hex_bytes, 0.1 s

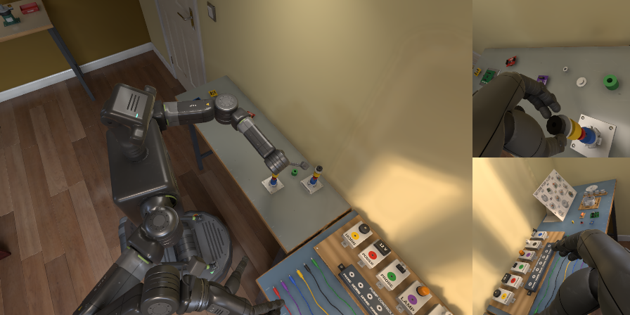R 51 642 94, 65 54 54, 62 4 -78, 96, tips 15 -12 123, 21 106 124, 4 106 125, -13 107 122, -28 104 102. L 169 957 593, 0 100 -1, -16 -1 -99, 28, tips 15 -25 124, 24 -69 126, 7 -68 125, -10 -40 65, -22 -39 59. Base. Camera 1962, -1 83 56, 100 1 0

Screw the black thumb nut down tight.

8008008008008008000008008008008008008008008008008008008008008008007FB8018038007F25B7B44800800800800800800800800800800800800800800800800800800
